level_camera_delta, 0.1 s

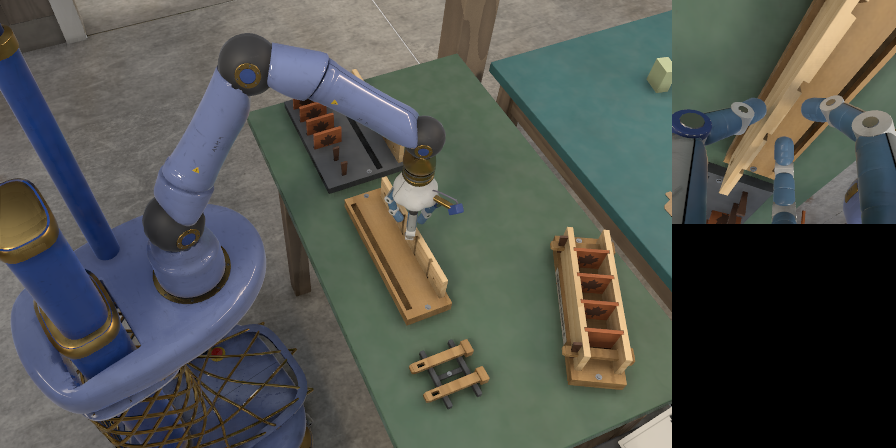R 139 1055 779, -2 100 0, -92 -1 -39, 34, tips 0 -25 146, 22 13 147, -22 13 147. Base. Camera 1153, -1 81 59, 100 1 0

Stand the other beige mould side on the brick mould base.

R496481534500476500504t500498500i502501500m498501500 B500500500
